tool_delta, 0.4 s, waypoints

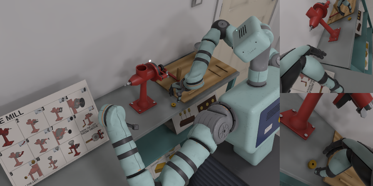R 183 898 975, -2 100 -1, -48 0 88, 40, tips 13 13 105, 20 65 105, 5 66 105. L -73 796 678, 0 100 0, -1 0 -100, 81, tips 13 10 103, 18 -89 104, 3 -89 105. Base. Camera 1779, 0 67 75, 100 0 0

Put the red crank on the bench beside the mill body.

R487501472500501551501t500500500i500500500m500500500 L500500500 B500500500
